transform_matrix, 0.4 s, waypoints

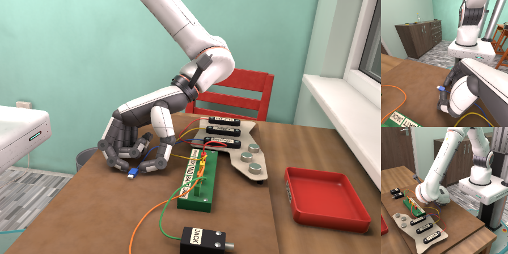R 475 -16 778, 4 -57 -82, -100 -9 1, 7, tips 24 46 155, 25 86 157, 9 62 105, -14 57 94, -31 55 85. Base. Camera 645 -515 1106, -12 91 -40, 99 15 6
matrix: 0.085 -0.995 0.043 0.475 -0.813 -0.094 -0.574 -0.016 0.575 0.014 -0.818 0.778; gripper: 0.007; thumb: 0.024 0.046 0.155; index: 0.025 0.086 0.157; middle: 0.009 0.062 0.105; ring: -0.014 0.057 0.094; little: -0.031 0.055 0.085
base: 0.000 0.000 0.000

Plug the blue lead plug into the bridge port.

matrix: 0.087 -0.995 0.039 0.474 -0.813 -0.093 -0.575 -0.016 0.576 0.018 -0.818 0.777; gripper: 0.000; thumb: 0.025 0.053 0.155; index: 0.026 0.078 0.157; middle: 0.009 0.062 0.106; ring: -0.014 0.057 0.093; little: -0.030 0.056 0.084
